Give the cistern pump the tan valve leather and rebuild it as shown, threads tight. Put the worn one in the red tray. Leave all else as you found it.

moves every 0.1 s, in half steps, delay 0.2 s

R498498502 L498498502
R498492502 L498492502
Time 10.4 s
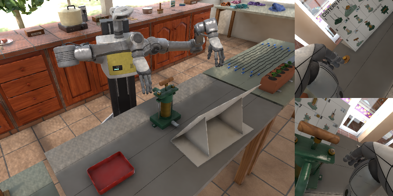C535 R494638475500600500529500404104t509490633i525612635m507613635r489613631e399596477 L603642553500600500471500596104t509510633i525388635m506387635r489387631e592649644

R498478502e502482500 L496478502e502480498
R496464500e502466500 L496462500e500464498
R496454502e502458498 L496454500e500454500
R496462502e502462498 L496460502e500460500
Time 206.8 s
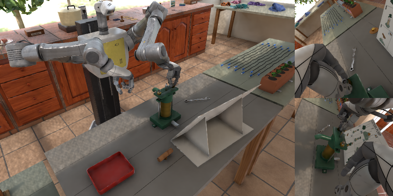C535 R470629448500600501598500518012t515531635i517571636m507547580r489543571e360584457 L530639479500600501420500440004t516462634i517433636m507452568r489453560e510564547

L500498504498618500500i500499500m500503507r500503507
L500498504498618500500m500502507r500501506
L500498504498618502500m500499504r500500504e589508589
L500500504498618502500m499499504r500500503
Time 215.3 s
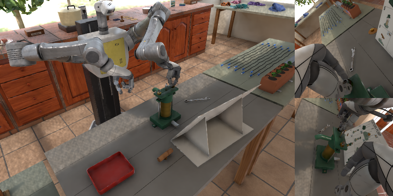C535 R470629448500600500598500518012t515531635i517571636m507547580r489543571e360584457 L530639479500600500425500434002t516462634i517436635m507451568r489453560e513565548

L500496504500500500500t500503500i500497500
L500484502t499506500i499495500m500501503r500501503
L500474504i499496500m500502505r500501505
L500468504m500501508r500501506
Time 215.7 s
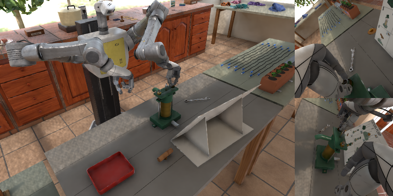C535 R470629448500600501598500518012t515531635i517571636m507547580r489543571e360584457 L530639480500600500424500435005t516463634i517434636m507451568r489453560e511563548

L500472504r500501506
L500482502m500499504r500501505
Lm500500502r500502504
Lm500500502
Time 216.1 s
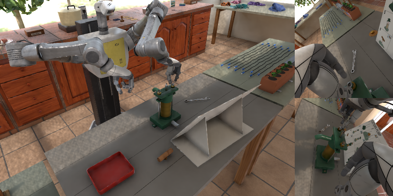C535 R470629448500600500598500518012t515531635i517571636m507547580r489543571e360584457 L530634480500600500424500435011t515468634i517429636m507453575r489455567e511562549

L500500504m500500502
Lm500500502r500500501
Rt499496501i500506501m500500505 Lm500500502
Rt497484502i500517502m499505524
Rt495470501i506533501m498529547
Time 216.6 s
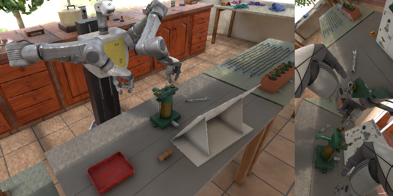C535 R470629448500600501598500518012t515531635i517571636m507547580r489543571e360584457 L530633479500600500424500435011t515469634i517429636m507453579r489457571e511562549

Rt495466498i506531499m498556547
Rt496474496i506521497m500556529
Ri505511498m503535508
Rm502517501
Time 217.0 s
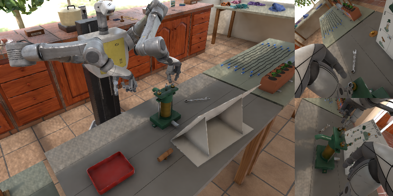C535 R470629448500600500598500518068t511503636i521602637m504573627r489543571e360584457 L530633479500600500424500435011t515469634i517429636m507453580r489456571e511562549

Rm501507500
hold
Rt501505501i500495501m500497500 L500492504
Rt501508501i500491501m500493500 L500472506500504500500
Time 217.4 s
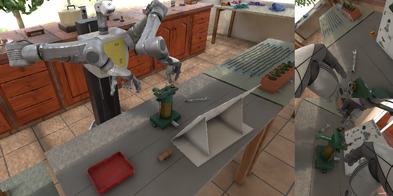C535 R470629448500600500598500518104t509490633i526612635m507612636r489543571e360584457 L530633479500600500424500435011t515469634i517429636m507453580r489456571e511562549

Rt502511501i500489501m500490500 L503458510500512500500
Rt502510500i500489500m500489500 L507466517500526500500
Ri500499500m500495500 L512482523498536500500
Rt500504500i500499500m500498500 L512494525498538500500
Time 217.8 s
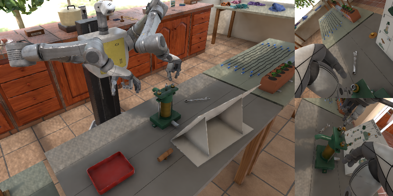C535 R470629448500600501598500518091t510498634i526603636m507606636r489543571e360584457 L531629480500600501422500438011t515469634i517429636m507453580r489456571e511559551

Rt500501500i500499500m500499500 L512498523500538500500e525478540
Rt500502500m500495500 L512500523500540500500e525482540
Ri500497500 L510500523500540500500
Ri500501500m500499500 L510500525500540500500
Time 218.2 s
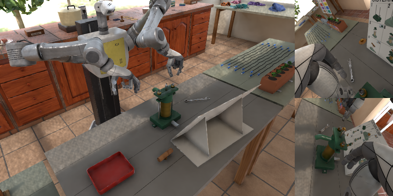C535 R470629448500600501598500518079t511505634i526599636m507600636r489543571e360584457 L533627484500600500408500461011t515469634i517429636m507453580r489456571e516553561

Rt500507500i500497500m500498500r500500499 L512498525498540500500
Rt500501500i500499500m500499500r500500501 L512500525498540500500
R509498507498504500500t500501500i500501500 L512500523500540500500
R529498518498518500500t500497500i500499500r500500501 L512500523500540502500
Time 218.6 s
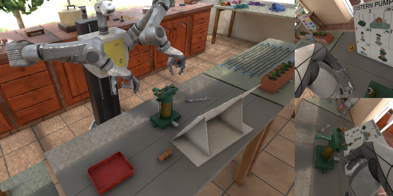C535 R470629448500600501598500518074t511507634i526597636m507596636r489543571e360584457 L535627488500600500401500489011t515469634i517430636m507453580r489456571e523550571

R552500528500532500500 L512500523500538502500
R567500535500538500500e552478496 L514500525498538500500e534502550
R569500537498540498500 L512500525498540500500
R567500537498542498500 L512500525498540500500
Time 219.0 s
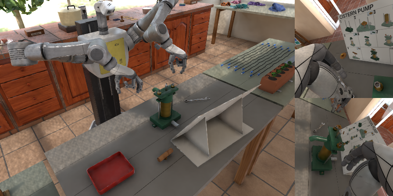C535 R476629451499600500600501507072t511507634i526596636m507595636r489543572e364583456 L538627492500600501402500517011t515469634i517430636m507453580r489456571e531550581

R567500537498542498500 L510500523500540502500
R569500535500540500500 L512500523500540502500
R569500535500540500500 L512500523500538500500
R569500535498540498500 L512500523498538500500e530518552
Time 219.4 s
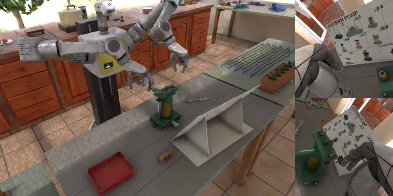C535 R490630457500600500597500478072t511507634i526595636m507595636r489543572e376578456 L540628497500600500411500545011t515469634i517430636m507453580r489456571e539551593

R567500537498540498500e593480515 L510500523498540502500e528518552
R567500537498540500500 L510500525500540502500
R567500535498540500500 L512500525500540500500
R567504535498540500500 L512500523498540500500
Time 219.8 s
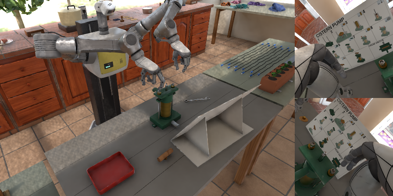C535 R504630464500600500587501451072t511507634i526595636m507595636r489543572e394575457 L543628501500600500427500568011t515469634i517430636m507453580r489456571e545555604

R561514531498538498500 L512500521498540502500
R544540523498528498500 L510500521500538502500
R525564514500516500500e551526506 L508498521500538500500
R508564503500506500500e530528498 L508498519500540500500
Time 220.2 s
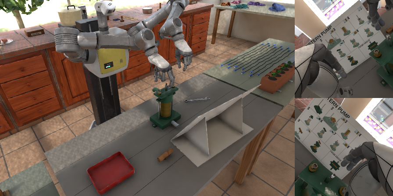C535 R518631470499600500570500428072t511507634i526595636m507595636r489543572e414572462 L545629506500600500450500586011t515469634i517430636m507453580r489456571e550560614

R498548502 L508498519500540500500
R496524502 L508498521500540500500
R496506502 L508498521500540500500
L510500521500540502500e509518515
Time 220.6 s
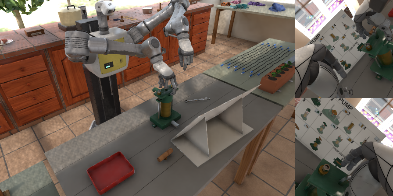C535 R522643472499600500564500424072t511507634i526595636m507595636r489543572e421577463 L548629510500600500476500597011t515469634i517430636m507453580r489456571e553563622

L510500521500540502500e509518511
L508500521500540500500
L510500521500540500500
L510500519502538500500
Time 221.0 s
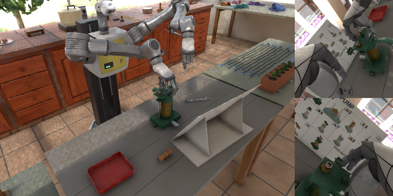C535 R522644472499600500565500424072t511507634i526595636m507595636r489543572e421577462 L550629514500600500504500600011t515469634i517430636m507453580r489456571e555567627

L507500517502532500500
L501498510500520500500
hold
R496498500
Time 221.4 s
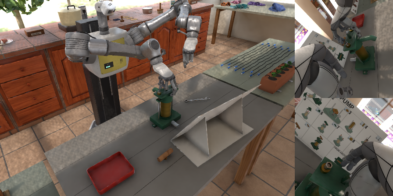C535 R522644472499600500565500424072t511507634i526595636m507595636r489543572e421577462 L553629518500600500530500595011t515469634i517430636m507453580r489456571e558572629

hold
hold
L498498500
R496500498 L496498498
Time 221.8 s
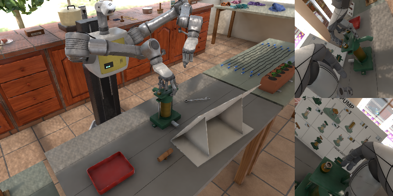C535 R522644472499600500565500424072t511507634i526595636m507595636r489543572e421577462 L553629518500600500534500594011t515469634i517430636m507453580r489456571e558573629

R496500496 L494498496
hold
hold
hold
R494496502t500501500i500499500m500498500
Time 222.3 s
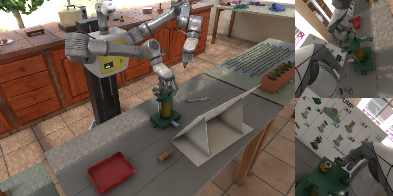C535 R522645471499600500565500424072t511507634i526595636m507595636r489543572e421578462 L552629518500600500534500594011t515469634i517430636m507453580r489456571e558573628

R494496504500500498500t501504500i500496500m500495500
hold
R496498500500502498500t501504500i500496500m500495500
Rt501504500i500496500m500495500
R496498500500498500500t501504500i500496500m500495500
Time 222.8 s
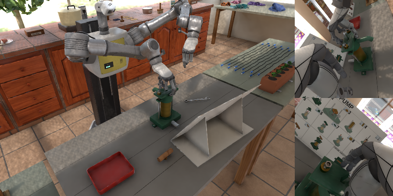C535 R521644472500600500565500424066t512510634i526592636m506591636r489543572e420577462 L552629518500600500534500594011t515469634i517430636m507453580r489456571e558573628

R496498500500500500500t501504500i500496500m500495500
R496498500500502500500t501504500i500495500m500499500
R496498500500500500500t500499500i500495500
Rt500499500i500499500
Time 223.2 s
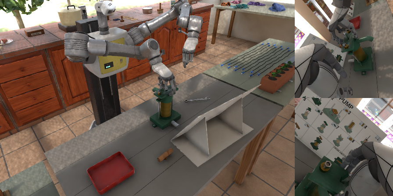C535 R521644472500600500564500424057t513514634i526587636m506587636r489543572e420578462 L552629518500600500534500594011t515469634i517430636m507453580r489456571e558573628

Rt501513499i499494499m500492498r500500498
R498498502500502500500t502527495i499487498m500486496r500500497
R498498502500500500500t503537491i498482496m500481494r500500497
R496498502500498500500t503535491r500500497
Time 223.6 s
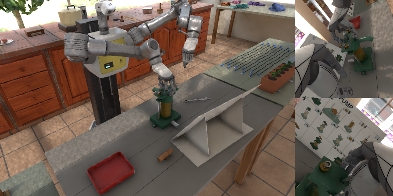C535 R521644472500600500564500424056t513514634i526585636m507587636r489543571e420578462 L552629518500600500534500594011t515469634i517430636m507453580r489456571e558573628

Rt503536491i498480496m500479494r500500497
R496498500500502500500t503535491r500500497
Rt503535491r500500497
Rt503535490r500501497
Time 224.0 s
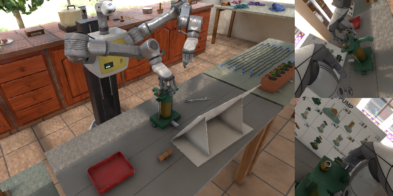C535 R521644472500600499565500424052t513517634i525585635m507586635r489543567e420578462 L552629518500600500534500594011t515469634i517430636m507453580r489456571e558573628

R496496502500498500500t503535490r500501497
R496490502t503535490r500501497
R498482502t502535491
R498470502t502535491m499479494r500501498
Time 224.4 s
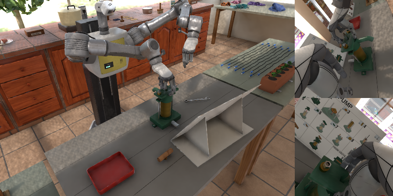C535 R521644472500600499564500423052t513517634i525585635m507586635r489544563e420577462 L552629518500600500534500594011t515469634i517430636m507453580r489456571e558573628

R496462502t502535490i499480496
R496462502t502536490r499502499
R498464500t502536490e499482508
R498458500t502536490
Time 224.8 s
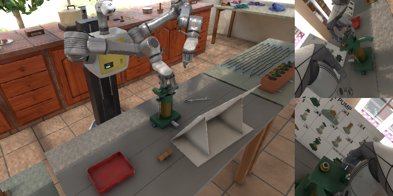C535 R521641472500600500564500423052t513517634i525584635m507585635r489545561e420576463 L552629518500600500534500594011t515469634i517430636m507453580r489456571e558573628

R496448500t502536490
R494444496t502536490
R484450473t502536490
R472460448t502536490
